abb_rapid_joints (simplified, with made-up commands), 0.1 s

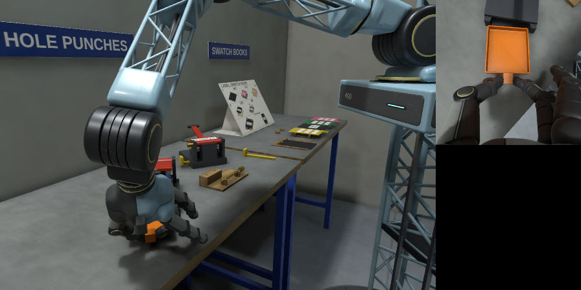R joints 1 69 44 92 -74 77 -112, 693 193 46, 2 -53 -85, -99 -13 6, 16, tips 0 -21 175, 30 93 177, 0 18 177, -30 103 174. Torso joints 614. Base. Camera 589 745 378, -6 -96 -26, -100 7 -1
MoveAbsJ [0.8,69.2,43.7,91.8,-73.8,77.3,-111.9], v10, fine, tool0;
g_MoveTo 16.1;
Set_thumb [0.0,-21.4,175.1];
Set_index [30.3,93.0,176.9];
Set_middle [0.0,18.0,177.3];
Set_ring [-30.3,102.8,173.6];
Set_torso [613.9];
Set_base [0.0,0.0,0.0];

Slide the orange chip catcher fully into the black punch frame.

MoveAbsJ [0.9,68.9,43.5,92.5,-74.4,76.8,-111.3], v30, fine, tool0;
g_MoveTo 0.8;
Set_thumb [0.0,-10.6,170.7];
Set_index [30.3,93.2,176.7];
Set_middle [0.0,0.9,170.2];
Set_ring [-30.3,107.5,170.8];
Set_base [0.3,0.0,0.0];
